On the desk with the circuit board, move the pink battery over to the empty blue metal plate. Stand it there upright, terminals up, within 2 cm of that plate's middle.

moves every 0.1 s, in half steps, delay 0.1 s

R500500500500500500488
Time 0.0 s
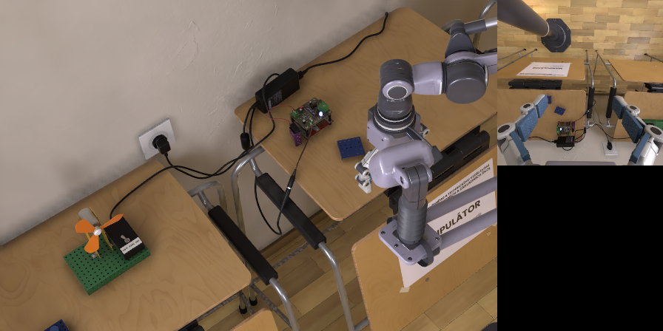C553 R531797460501600500420501441106

R503504508
R505510522500500500476
R509520544
R512528565500500500486
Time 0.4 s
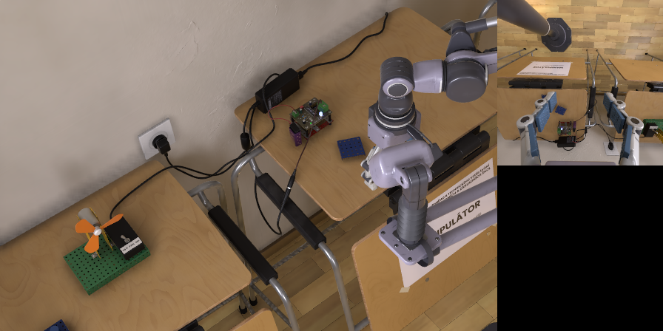C553 R532800465501600500420500441081

R517536581
R520540589500500500485
R520542591502498500500
R518544593
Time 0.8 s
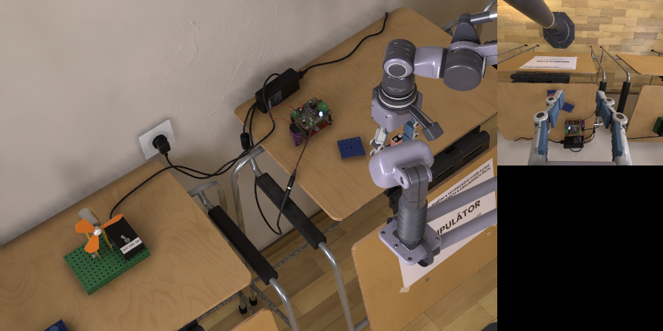C553 R536808484500600499420500440056

R518546591
R518548589
R518550587
R518554585
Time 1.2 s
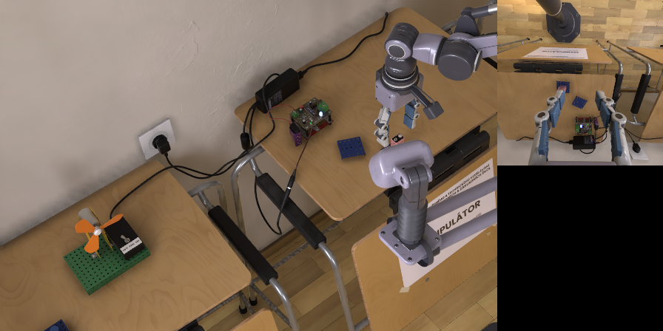C553 R539819503500600499420500440056

R517560581
R515566575
R512568559
R509566544
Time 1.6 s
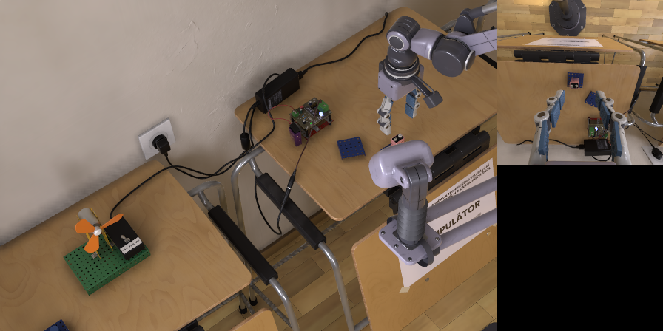C553 R542833519500600499420500440056

R506554526
R501538512
R500522504
R500508500
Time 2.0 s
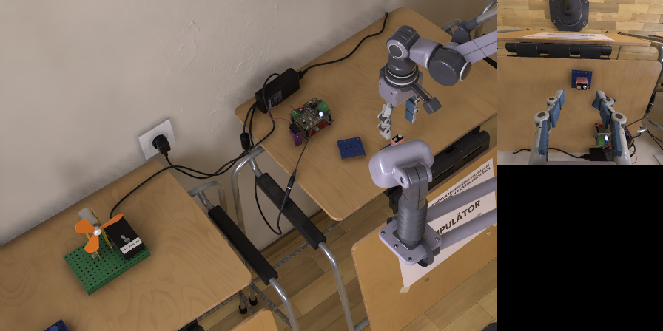C553 R543842522500600500420500440056

hold
hold
R500502500
R500512496
R499526492
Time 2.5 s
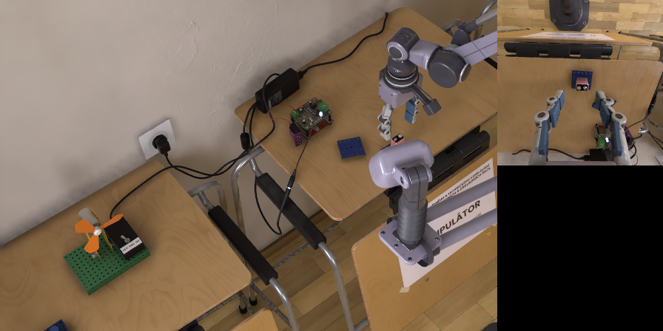C553 R543843522500600500420500440056

R497538492
R498546496
R500542498
R500534498
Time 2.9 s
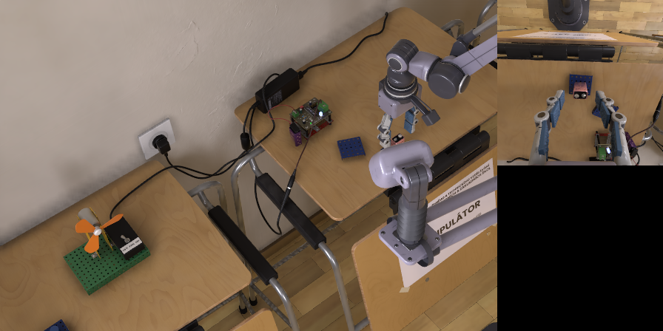C553 R543851521500600500420500440056

R500522500
R500514500
hold
hold
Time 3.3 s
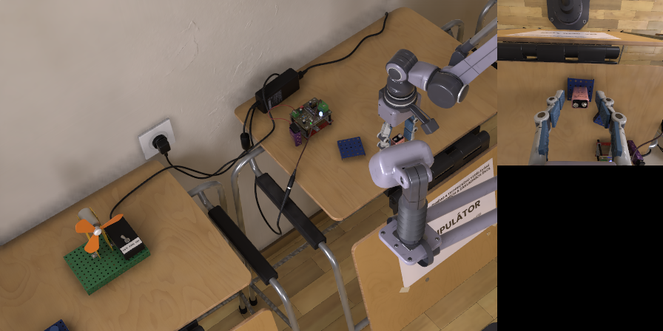C553 R543856521500600500420500440056

R500500500500500500463
hold
hold
hold
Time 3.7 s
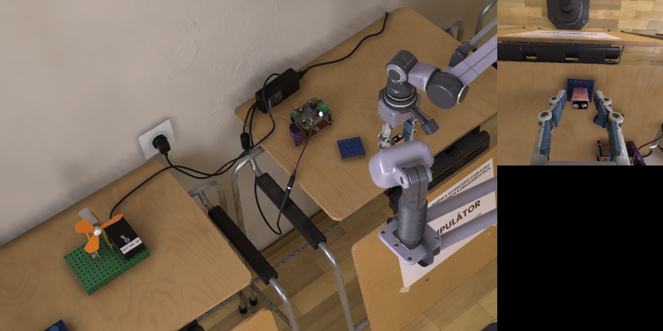C553 R543856521500600500420500440029

hold
hold
R500498500500500500492
R498486500
R498472500
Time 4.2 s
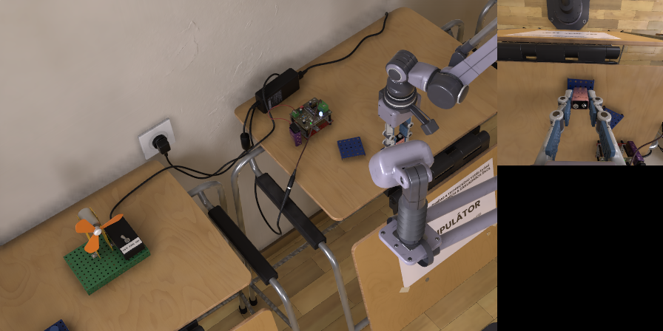C553 R543855521500600500420500440025

R496460500
R494456500
R494472500
R498490500
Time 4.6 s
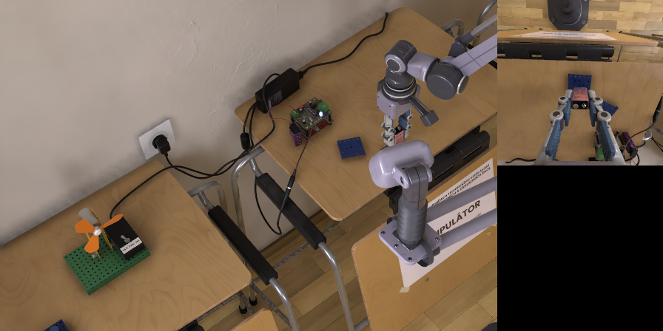C553 R542847521501600500420500440025

hold
hold
R484498503
R464494506
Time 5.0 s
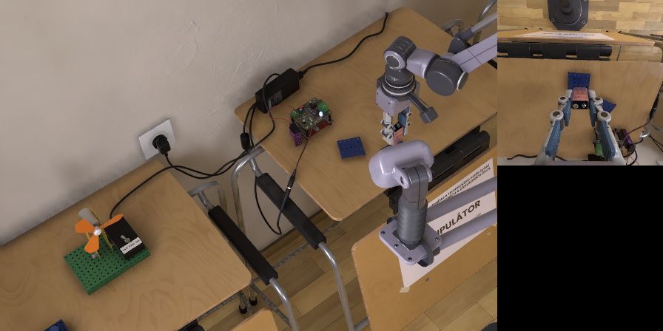C553 R540846521500600500420500440025

R443492510
R427496515
R423504515500500502500
R431514513
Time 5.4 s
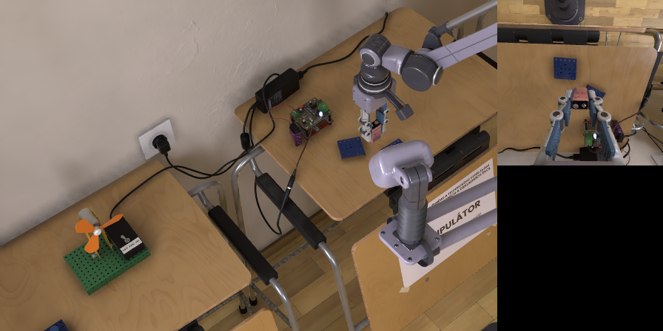C553 R526846523501600500420500440025

R449526509
R466534506
R482534503
R492530501
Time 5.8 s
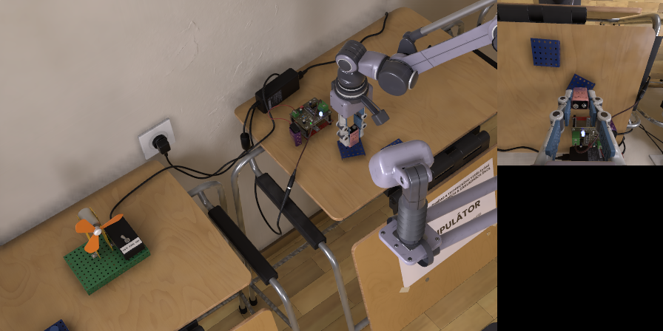C553 R518853525500600500420500440025

R498522500
R500514500
R500506500
hold
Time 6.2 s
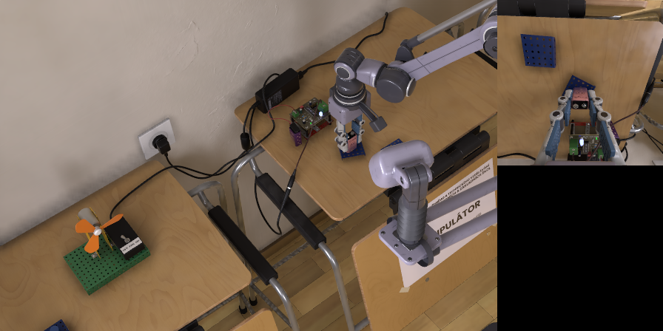C553 R518856525500600500420500440025

hold
R500500500500500500531
hold
hold
hold
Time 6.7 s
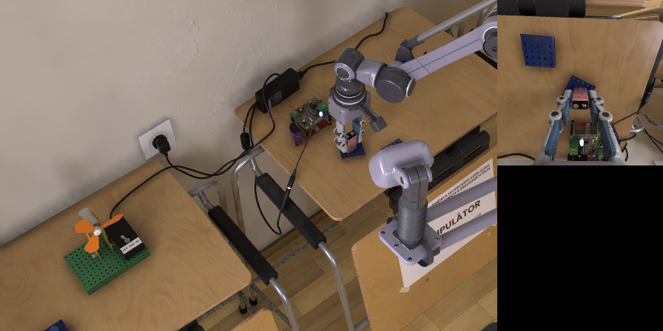C553 R518856525500600500420500440048

hold
hold
R500494500
R500482500
R502460498
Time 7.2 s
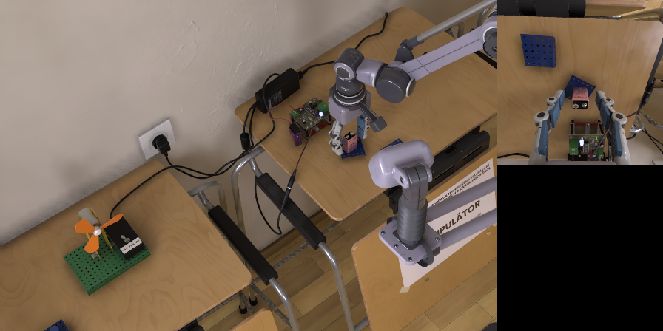C553 R518855525500600500420500440056

R504436496
R507420491
R511416485
R513428481
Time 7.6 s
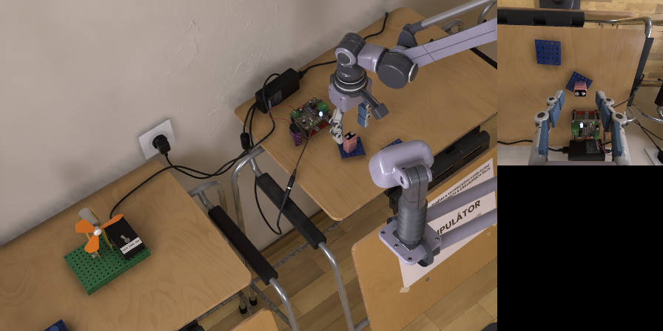C553 R519841523500600500420500440056

R511450483
R507472489
hold
hold
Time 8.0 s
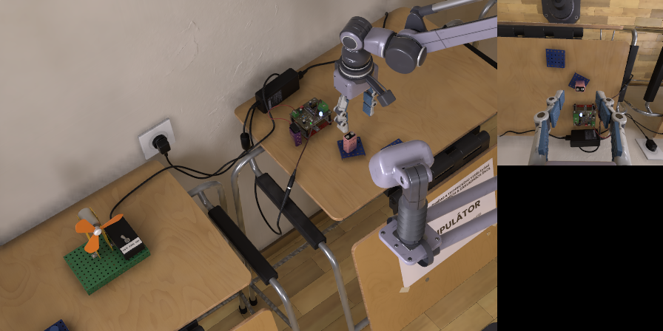C553 R521831521500600500420500440056

R500500500
hold
hold
hold
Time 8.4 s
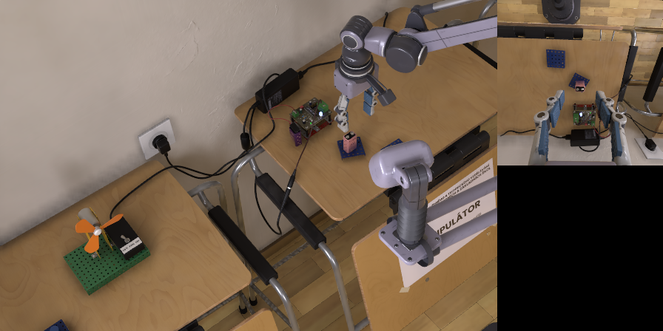C553 R521831521500600500420500440056

hold
hold
hold
hold
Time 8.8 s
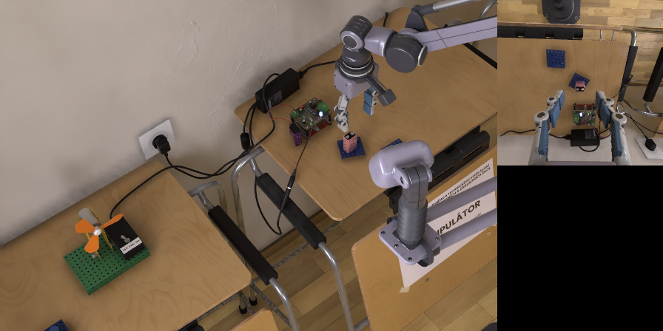C553 R521831521500600500420500440056

hold
hold
hold
hold
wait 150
done
